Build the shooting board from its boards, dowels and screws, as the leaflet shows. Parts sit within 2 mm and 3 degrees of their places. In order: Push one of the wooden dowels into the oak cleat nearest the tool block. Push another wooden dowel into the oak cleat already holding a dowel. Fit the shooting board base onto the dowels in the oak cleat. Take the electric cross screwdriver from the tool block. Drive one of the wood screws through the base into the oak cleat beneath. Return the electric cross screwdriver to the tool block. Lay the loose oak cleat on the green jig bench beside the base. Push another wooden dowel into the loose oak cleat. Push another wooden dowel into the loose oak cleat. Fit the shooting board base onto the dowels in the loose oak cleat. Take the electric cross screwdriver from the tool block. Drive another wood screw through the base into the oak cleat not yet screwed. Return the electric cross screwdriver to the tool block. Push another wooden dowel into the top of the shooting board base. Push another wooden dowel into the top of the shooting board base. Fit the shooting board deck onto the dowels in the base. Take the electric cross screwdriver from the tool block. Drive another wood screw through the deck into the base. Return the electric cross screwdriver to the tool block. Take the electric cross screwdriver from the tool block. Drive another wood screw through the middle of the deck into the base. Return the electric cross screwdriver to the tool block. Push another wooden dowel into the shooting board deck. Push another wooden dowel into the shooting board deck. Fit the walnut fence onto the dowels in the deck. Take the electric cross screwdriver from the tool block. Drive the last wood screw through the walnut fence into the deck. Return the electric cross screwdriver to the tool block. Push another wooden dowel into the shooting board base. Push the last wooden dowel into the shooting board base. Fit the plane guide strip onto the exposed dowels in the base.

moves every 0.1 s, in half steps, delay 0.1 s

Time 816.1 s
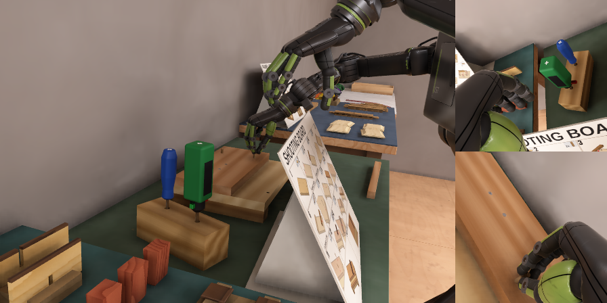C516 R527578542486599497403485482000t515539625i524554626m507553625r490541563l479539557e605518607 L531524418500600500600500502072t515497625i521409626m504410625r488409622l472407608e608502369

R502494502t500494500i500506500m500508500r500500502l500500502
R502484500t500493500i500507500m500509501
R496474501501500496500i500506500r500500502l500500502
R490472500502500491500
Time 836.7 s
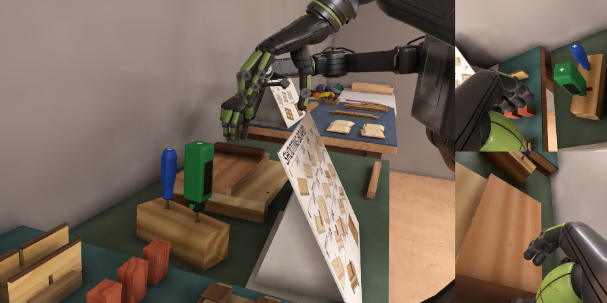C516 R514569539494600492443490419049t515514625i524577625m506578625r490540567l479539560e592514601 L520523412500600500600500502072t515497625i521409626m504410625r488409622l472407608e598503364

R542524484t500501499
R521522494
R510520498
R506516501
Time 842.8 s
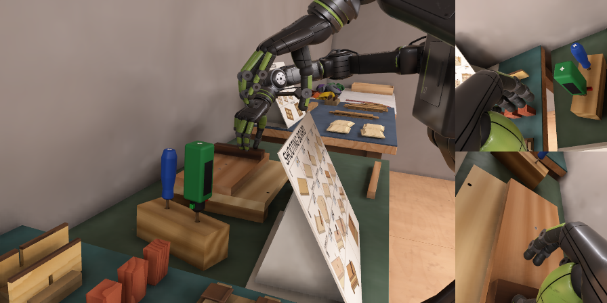C516 R522574536494599491443489419046t515517623i524577625m506578625r490540567l479539560e597516605 L520524412500600500600500502072t515497625i521409626m504410625r488409622l472407608e597503364

R507542503500500498500
R507546503t500498502
R509550504
hold
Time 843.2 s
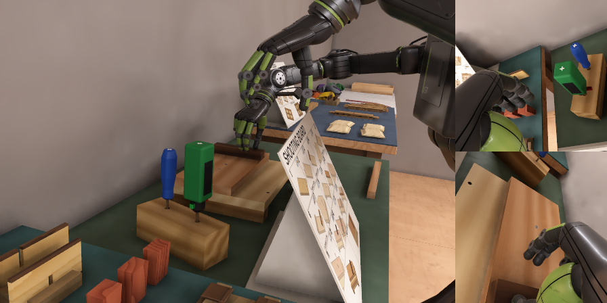C516 R522575536495600492442491419046t515517623i524577625m506578625r490540567l479539560e596516604 L521524412500600500600500502072t515497625i521409626m504410625r488408622l472407608e597503364

hold
Rt501497502
R507550505496498499500t501496502
hold
Rt501495501
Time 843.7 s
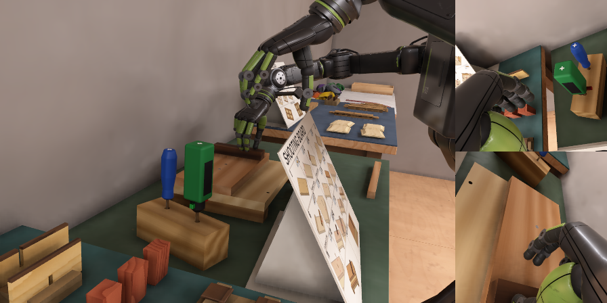C516 R522575536495600493442492419045t515518624i524577625m506578625r490540567l479539560e596515604 L521524412500600500600500502072t515497625i521409626m504410625r488409622l472407608e597503364

R507548505
R507532503t502495501
R501512506498500500500t502495501
R476484513t502494501
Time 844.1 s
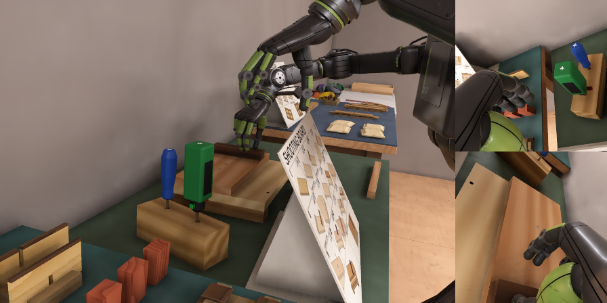C516 R522575536496600494443492418045t514518625i524577625m506578625r490540567l479539560e596515604 L520524412500600500600500502072t515497625i521409626m504410625r488409622l472407608e597503364

R447458520e478488482
R424458529t499499499e465494466
R413478533497500505500t499503499e454510450
R421504532496500503500e455520444
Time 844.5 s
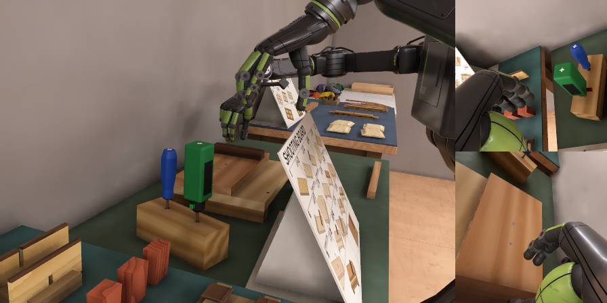C516 R509569541496600493443491419050t516513625i524577625m506578625r490540567l479539560e591514600 L520524412500600500600500502072t515497625i521409626m504410625r488408622l472407608e597503364

R435516525e458518443
R460522516498500502500
R483522509t500501500
R497518507
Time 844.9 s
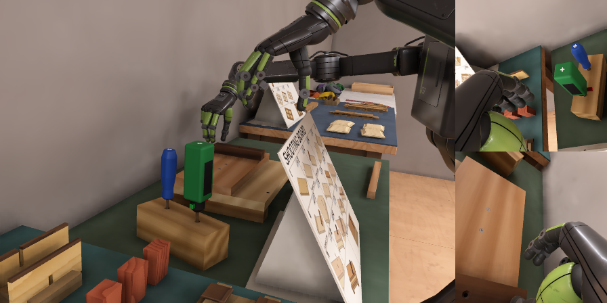C516 R496573545495599490443489419047t515515625i524577625m506578625r490540567l479539560e583518589 L520524412500600500600500502072t515497625i521409626m504410625r488409622l472407608e598503364

R503514504500500500500
R504514501
R504520501
R504528501502500500500
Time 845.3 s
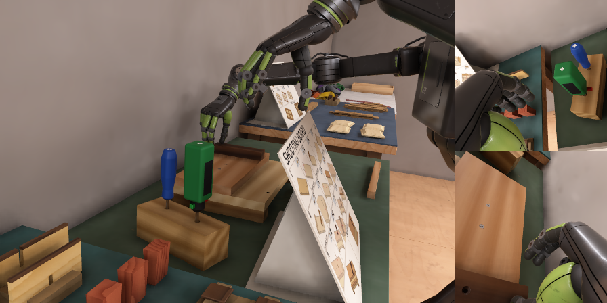C516 R496574546494599490443489419047t515516624i524577625m506578625r490540567l479539560e582519587 L520524412500600500600500502072t515497625i521409626m504410625r488409622l472407608e598503364

R505534503
R507540503t499500500
R507546503500500498500
R507548503
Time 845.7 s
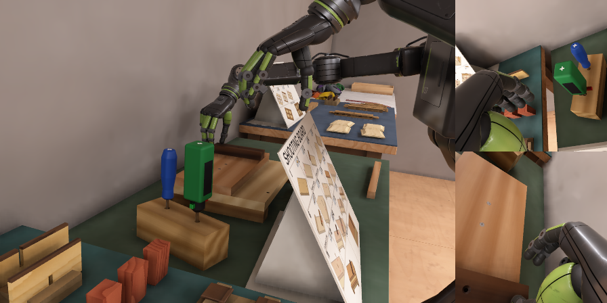C516 R496575546495600492442490419046t515516623i524577625m506578625r490540567l479539560e582519587 L521524412500600500600500502072t515497625i521409626m504410625r488408622l472407608e597503364

R507550505498498498500
R507550505t500499502
R507550503
hold
Rt500497502
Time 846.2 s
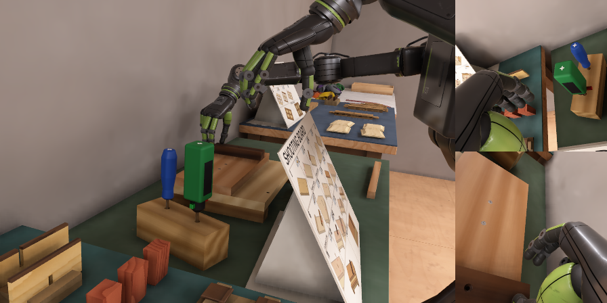C516 R496575546496600493442492419045t515518623i524577625m506578625r490540567l479539560e582519586 L521524412500600500600500502072t515497625i521409626m504410625r488409622l472407608e597503364

Rt500496502
hold
R504548501t500495502
R505532503
R508512500498500500500
R529484492
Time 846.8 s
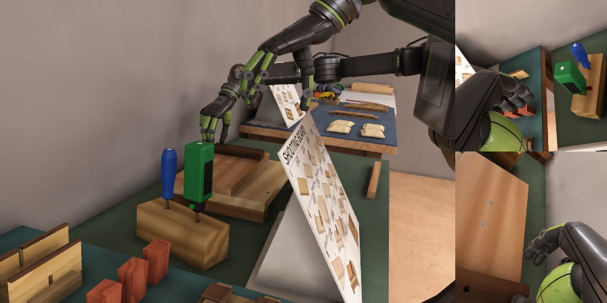C516 R496575546496600493443493418045t514518625i524577625m506578625r490540567l479539560e582519586 L520524412500600500600500502072t515497625i521409626m504410625r488409622l472407608e597503364

R555460481496500503500t502494501e541476563
R580456472495500505500t501499500e550470572
R597476465495500505500t500502499e553480565
R589502467e544494547
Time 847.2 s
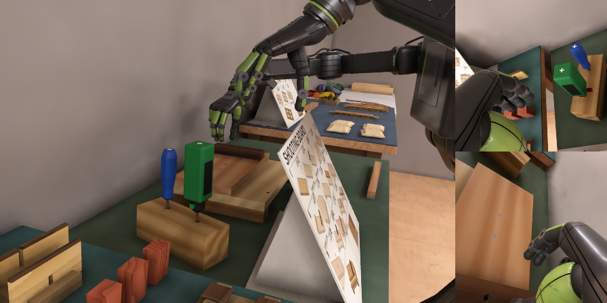C516 R506570542495600493442491419050t515513626i524577625m506578625r490540567l479539560e589515597 L519524412500600500600500502072t515497625i521409626m504410625r488408622l472407608e598503364

R568516473496498501500t500502499e530500529
R542524484e517504515
R523522494e507510505
R510518498
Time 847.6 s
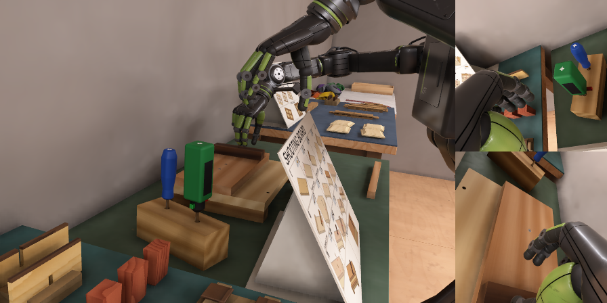C516 R521572536494599491443489419047t515516625i524577625m506578625r490540567l479539560e596514605 L520524412500600500600500502072t515497625i521409626m504410625r488409622l472407608e598503364

R506514501
R504514501
R507518503
R505524503502500498500
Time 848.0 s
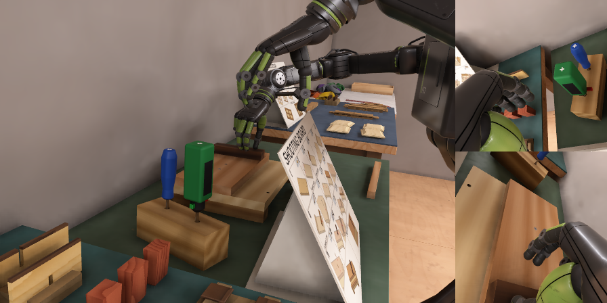C516 R522574536494599490443489419046t515516624i524577625m506578625r490540567l479539560e597515605 L520524412500600500600500502072t515497625i521409626m504410625r488408622l472407608e598503364

R505530503
R505536503
R507542503
R509546502t500499501
